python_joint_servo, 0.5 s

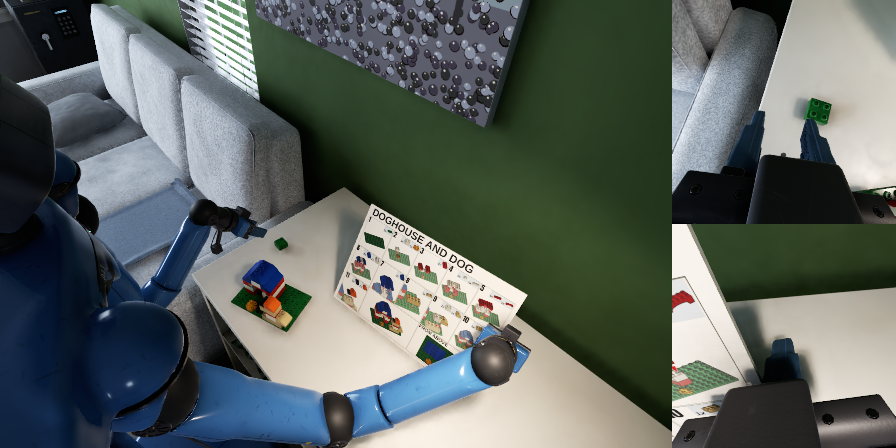R joints 30 36 84 28 -78 -32, 717 -460 135, 76 9 -65, 12 -99 0, 0. L joints 6 -4 137 0 -93 0, 492 262 76, 64 8 -77, 11 -99 -1, 41. Torso joints 498. Base. Camera 126 -548 978, 45 53 -72, 76 -65 0
right.servo_j([0.515, 0.636, 1.461, 0.483, -1.365, -0.553])
right.gripper.move(0.000)
left.servo_j([0.107, -0.064, 2.388, -0.008, -1.624, -0.005])
left.gripper.move(0.041)
torso.move(0.498)
base.move(0.000, 0.000, 0.000)

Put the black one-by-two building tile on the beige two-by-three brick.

right.servo_j([0.442, 0.567, 1.589, 0.429, -1.390, -0.471])
right.gripper.move(0.001)
